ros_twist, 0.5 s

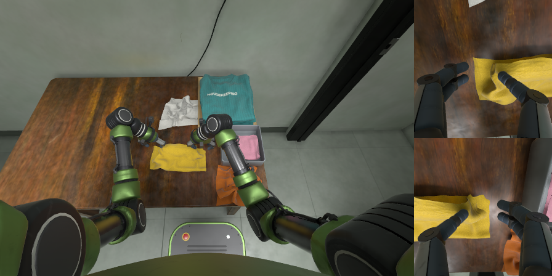R 508 24 66, 13 -1 -99, 9 -100 2, 49, tips 0 -34 146, 12 32 147, -12 32 146. L 519 250 66, 14 -1 -99, -22 -97 -2, 49, tips 0 34 145, 12 -32 147, -12 -32 147. Base. Head 0 60. Camera 100 1 859, 50 0 -87, 0 -100 0

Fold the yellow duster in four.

right_twist: {linear: {x: -0.004, y: 0.005, z: -0.032}, angular: {x: 0.00, y: 0.05, z: 0.00}}
right_gripper: {position: 0.045}
right_thumb: {thumb_x: 0.000, thumb_y: 0.000, thumb_z: 0.000}
right_index: {index_x: 0.000, index_y: 0.000, index_z: 0.000}
right_middle: {middle_x: 0.000, middle_y: 0.000, middle_z: 0.000}
left_twist: {linear: {x: -0.003, y: -0.016, z: -0.031}, angular: {x: 0.00, y: 0.04, z: 0.07}}
left_gripper: {position: 0.044}
left_thumb: {thumb_x: 0.000, thumb_y: -0.003, thumb_z: -0.001}
left_index: {index_x: 0.000, index_y: 0.000, index_z: 0.000}
left_middle: {middle_x: 0.000, middle_y: 0.000, middle_z: 0.000}
cmd_vel: {linear: {x: 0.000, y: 0.000}, angular: {z: 0.000}}
head: {pan: 0.00, tilt: 0.00}
